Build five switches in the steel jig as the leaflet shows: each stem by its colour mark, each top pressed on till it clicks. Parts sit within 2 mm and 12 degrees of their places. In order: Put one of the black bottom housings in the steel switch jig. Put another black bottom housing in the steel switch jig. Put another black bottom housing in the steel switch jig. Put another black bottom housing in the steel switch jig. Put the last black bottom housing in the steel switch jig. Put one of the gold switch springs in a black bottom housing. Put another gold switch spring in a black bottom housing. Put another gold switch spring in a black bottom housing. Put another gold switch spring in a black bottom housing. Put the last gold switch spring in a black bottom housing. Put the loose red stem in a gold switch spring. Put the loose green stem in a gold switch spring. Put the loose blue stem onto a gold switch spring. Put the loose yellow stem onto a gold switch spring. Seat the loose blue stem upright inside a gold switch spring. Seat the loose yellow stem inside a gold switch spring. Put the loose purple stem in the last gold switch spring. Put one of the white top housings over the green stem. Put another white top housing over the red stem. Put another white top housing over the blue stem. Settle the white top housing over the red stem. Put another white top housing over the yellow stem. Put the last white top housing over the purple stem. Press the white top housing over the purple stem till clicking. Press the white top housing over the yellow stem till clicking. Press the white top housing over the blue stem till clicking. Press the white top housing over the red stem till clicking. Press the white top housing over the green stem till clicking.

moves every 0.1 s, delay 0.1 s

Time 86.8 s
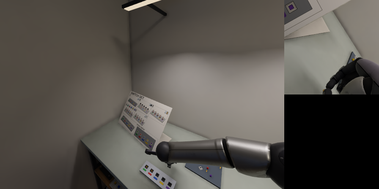C522 R538627336507600495559500580000t514530591i516542592m505536561r492534554e574545278

R455507479
R468509485
R482511492
R492509496
R498506499
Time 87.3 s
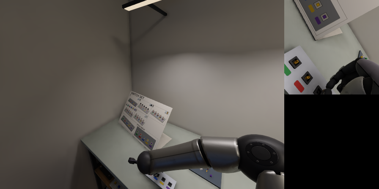C522 R523631328507600495559500580000t514530591i516542592m505536561r492534554e563545282

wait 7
R500500499
hold
hold
hold
R500499500
R501500501
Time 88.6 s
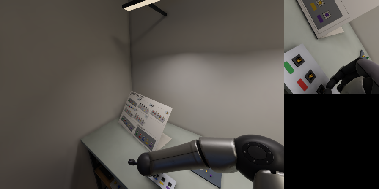C522 R523632328507600495559500580000t514530591i516542592m505536561r492534554e562546283

hold
R500502500
R499503499
R499503499
R499502499
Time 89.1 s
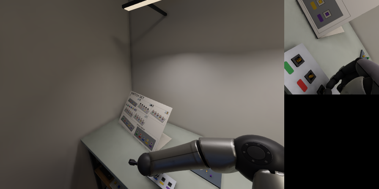C522 R523633329507600495559500580000t514530591i516542592m505536561r492534554e562546283

R499502499
hold
hold
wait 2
R499498500499500499500i500499500
R500494500500500500500t500499500i500501500
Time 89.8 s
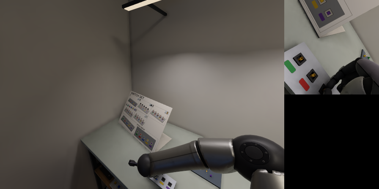C522 R523634328507600495559500580000t514530591i516542592m505536561r492534554e562547283

R501489500t500497500i500502500
R509486500t500496500i499504500
R520485501t499490500i498514500m500500501e521494488
R536487503i498514500r500500501e532496484
R550490505t500495500e540498479
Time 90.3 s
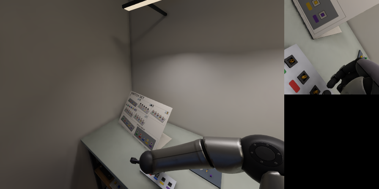C522 R526630329507600495559500580004t514525591i515547592m505537561r492534554e565544281

R559494506e543501476
R563497506i500502500e544504474
R564499506e542507473
R564500506e539509472
R564500506e536511471
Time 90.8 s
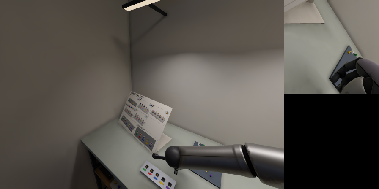C522 R550627332507600495559500581015t514521591i514558592m505536562r492534555e583545271

R564499506e533512472
R564499506e530513472
R564499506e526514474
R563500506e523516476
R562501506
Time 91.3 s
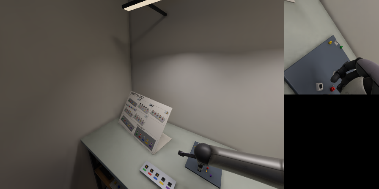C522 R579627335507600495559500581015t514521591i514559592m505536562r492534555e597551259

R558503505
R550504505
R536506503
R522507502
R510506501
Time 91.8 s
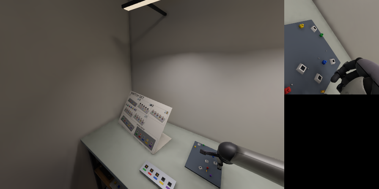C522 R602629338507600494559501580015t514521591i514559592m505536562r492534555e603556253

hold
hold
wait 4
R498499500
hold
hold
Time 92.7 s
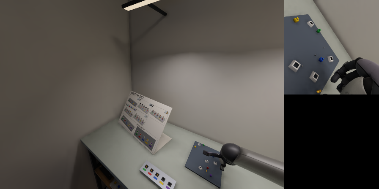C522 R605630338507600495559500580015t514521591i514559592m505536562r492534555e604557253

hold
R499503499t500505500i500496500
R500507499i500495500
R500510499i500495500
R500510500i501495500
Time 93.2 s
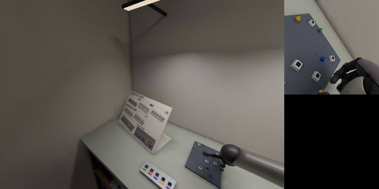C522 R605632338507600495559500580009t514524591i514555592m505536562r492534555e604557254

R499507500i500495500
R499504499t500501500i500495500m500500501
Rt500502500i500495500
R499500499t501503500i501495500
Ri501495500
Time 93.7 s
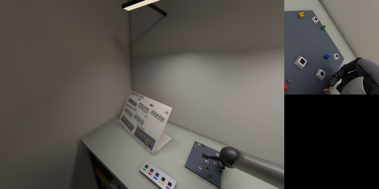C522 R605635338507600495559500580003t514527591i515548592m505536562r492534555e604558255

Rt500504499i501495499
Rt500504499
Rt500504499
Rt500504500
Rt500500499m500500499
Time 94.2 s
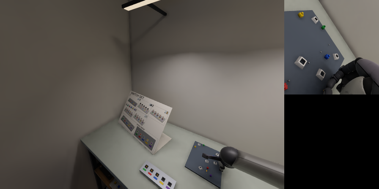C522 R605635338507600495559500580000t515531591i516544592m505536563r492534555e604558255

Rr500500499
R499497500t500499499
R499494500m500500499
R499489500t500501500
R494486499
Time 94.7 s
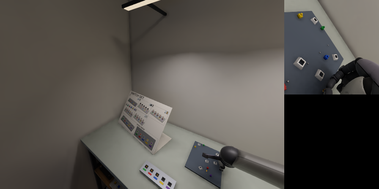C522 R605634338507600495559500580000t514530590i516543591m505536561r492534554e604558254

R486483497e501496495
R472484494
R457487492
R445491490
R438494489
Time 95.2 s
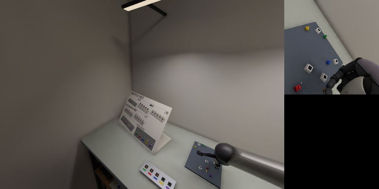C522 R595628336507600495559500580000t515530590i516543592m505536561r492534554e603555254

R435497488e483486517
R435499488
R435500488
R434500488
R434500488e469488527
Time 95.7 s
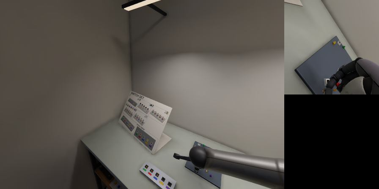C522 R567627331507600495559500580000t515530590i516543592m505536561r492534554e594548261

R434499488e466490527
R435500488e463492527
R436501488e460493527
R443504489
R453507491
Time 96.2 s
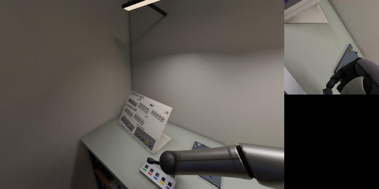C522 R540627326507600495559500580000t515530590i516543592m505536561r492534554e579544273

R467510494
R482511496
R492509498
hold
hold
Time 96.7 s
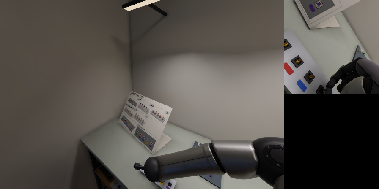C522 R529632323507600495559500580000t515530590i516543592m505536561r492534554e568544280

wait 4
R500500500
hold
hold
hold
R500499499
R501500498
R501501498
R500502499
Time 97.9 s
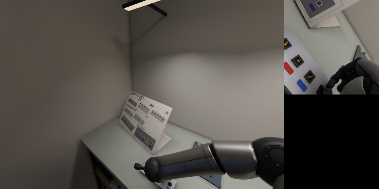C522 R529632324507600495559500580000t515530590i516543592m505536561r492534554e568544280

R499502499
R499503500
hold
R499502500
hold
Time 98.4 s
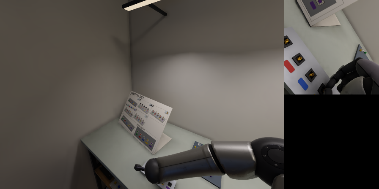C522 R530633323507600495559500580000t515530590i516543592m505536561r492534554e568545280

hold
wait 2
R499499499499500499500
R500495499500500499500t500499500i500501500
R501490499500499500500t500497500i500502500
R508486501t500496500i500504500e514496491
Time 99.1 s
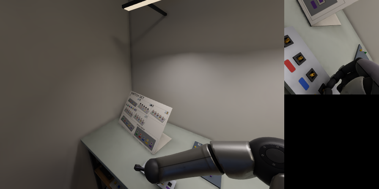C522 R529633323508600494559500580000t515530590i516543592m505536561r492534554e568545280

R518484503500497501500t499490501i498513500m500500501
R533487506500494500500t499491500i498513500r500500501
R545490508500490500500t500494500i498510500
R554494509501488500500
R559497509501487500500e550512464
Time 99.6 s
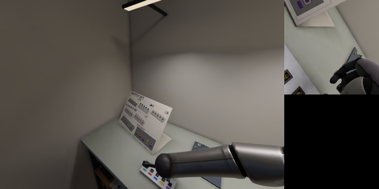C522 R539628325507600495554501584014t514520591i514557591m505536562r492534555e578543273

R561499509500486500500e548517462
R561500510500486500500e544520461
R561500511500486499500e537521463
R560500511501487499500
R554503509500489499500
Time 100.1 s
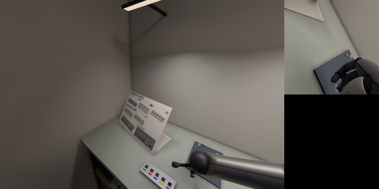C522 R566627331507600497536501593015t514520591i514558592m505536562r492534555e598550258

R546505508500491499500
R533507505500494499500
R520507503
R509505501
hold
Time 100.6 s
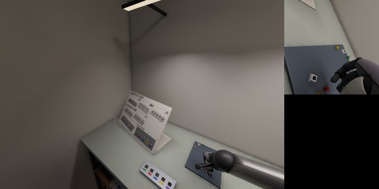C522 R584630334508600498524500597015t514520591i514558592m505536562r492534555e605556249

hold
hold
R499498500t500503500i500497500
R499496500t500508497i501492497m500500499r500500499
R499493500t500503500i500498500m500500501r500500501
R499492500t501510496i502491496m500500499r500500499
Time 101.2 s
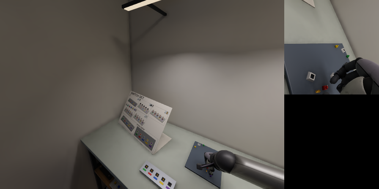C522 R585630334509600498524500597008t514524589i515554590m505536562r492534555e605557249

R498494499500502500500t500498501i499502501m500500501r500500501
R496497499500505500500
R493498499500510500500i499505502
R490499499500515500500
R486499498500519500500
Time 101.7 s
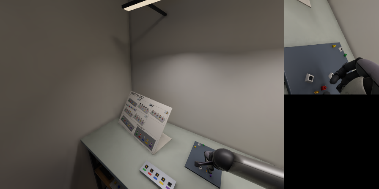C522 R584628334508600497531500595009t514524590i515555591m505536562r492534556e604555250

R483500497500522500500
R479499496500523500500e484490522
R476499495500524500500
R473499495500524500500
R471500495500524500500
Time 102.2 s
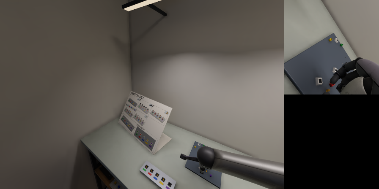C522 R576628332507600494561500580010t514523590i515555591m505536562r492534556e598551258

R469500494500524500500
R469499494500524500500
R469499494500524500500
R469499494500524500500e472499524
R468499494500524500500e472501523
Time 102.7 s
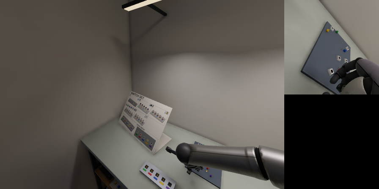C522 R563628330504600493585500553010t514523590i515555591m505536562r492534556e586547270

R468499494500524500500e472502522
R468499494500524500500e471502521
R469500494500524500500e472504519
R469500494500524500500e473505518
R469500493499524500500e473506517
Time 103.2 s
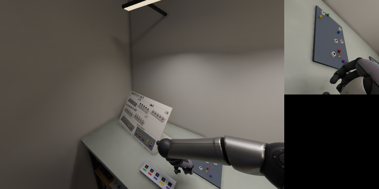C522 R550628327501600492598500519010t514523590i515555591m505536562r492534556e574547279

R469499493500524500500e474506515
R469500494500524500500e475508514
R471501494500523500500
R473501495500520500500e475503509
R476502495500515500500e475500506
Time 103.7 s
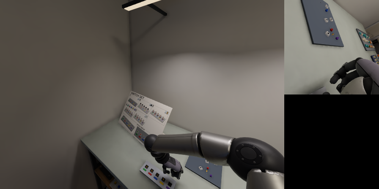C522 R537629324498600492599500483010t514523590i515555591m505536562r492534556e562550285

R480502495500510500500e479499504
R484503496500506500500
R488504497
R492504498
R495503499
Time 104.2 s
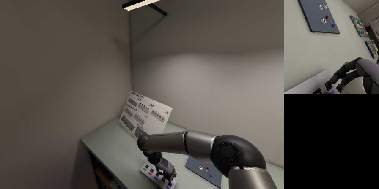C522 R530630323498600492596500471010t514523590i515555591m505536562r492534556e554550287

hold
hold
hold
R500502499
R500505498
R500508498
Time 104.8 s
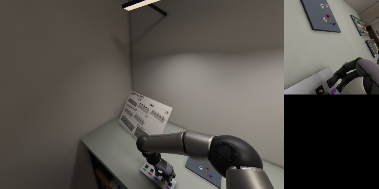C522 R529631323497600492596500471010t514523590i515555591m505536562r492534556e553551287

R500508499
R499507499
R499504500
hold
hold
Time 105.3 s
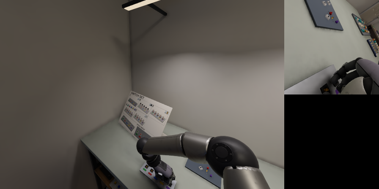C522 R529634323497600492596500471010t514523590i515555591m505536562r492534556e553552288

hold
Rt500505500i500496500
hold
Ri500495500
Ri500495500
Ri500495500
Rt500497500i500495500
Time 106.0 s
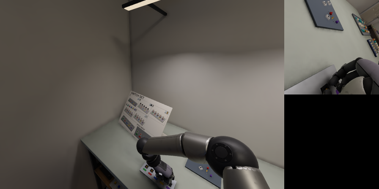C522 R529634323497600492596500471003t514528590i515550592m505536562r492534556e553552288

Rt500496500i501495500
Ri501495500
Rt500501500i500500499r500500499
Rm500500499
Rt500504500i500498500m500501500
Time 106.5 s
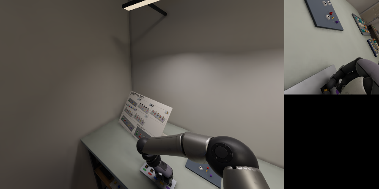C522 R529634323497600492596500471003t514525590i516544592m505536562r492534556e553552288

Rt500505500
Rt500506500
Rt500505500
Rt501500500i500499499
Rm500499499
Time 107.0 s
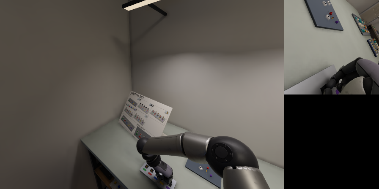C522 R529634323497600492596500471000t514531591i516544592m505537562r492534555e553552288

Rr500500499
Rt500500499
Rm500500499
hold
hold
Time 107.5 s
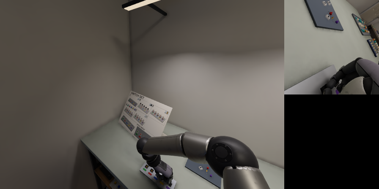C522 R529634323497600492596500471000t515530590i516543591m505536561r492534554e553552288

R499500499
Rt500499500i500501500m500500501
Rt500498500i500502500
Rt500496500i499504500
Rt500495500i499508500
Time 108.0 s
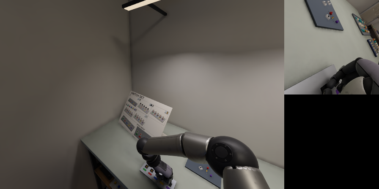C522 R529634323497600492596500471000t515529590i516544591m505537562r492534554e553552288

Rt500499500r500500501
hold
R500498499
R500496499
R500492499
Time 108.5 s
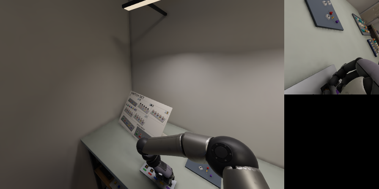C522 R529634323497600492596500471005t515527590i515551591m505537562r492534555e553552288

R499488499
R499486499
hold
R500494500
R500498500
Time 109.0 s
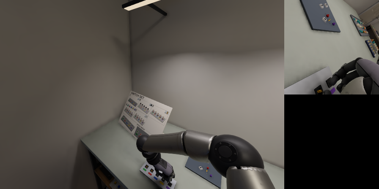C522 R529630322497600492596500471005t515527590i515551591m505537562r492534555e553550287

hold
hold
R499498499t499496500i499504500m500500501
R499497499t499493501i499507500
R499495499
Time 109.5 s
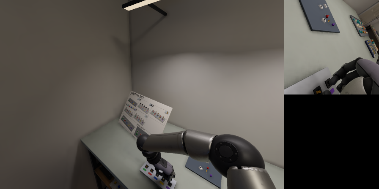C522 R529630323497600492596500471008t514525590i515553591m506537562r492534555e553549287

R499494499t500497500
R500495499t500499500
R501496500
R503497500500499500500
R505497501500497500500
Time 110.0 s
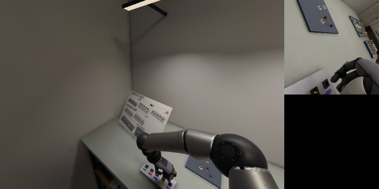C522 R529628323497600492596500471015t514521591i514558591m505537563r492534555e553548286

R508498501500493500500
R510498501500488500500
R513498502500483500500
R516498503500479500500
R519498503500478500500
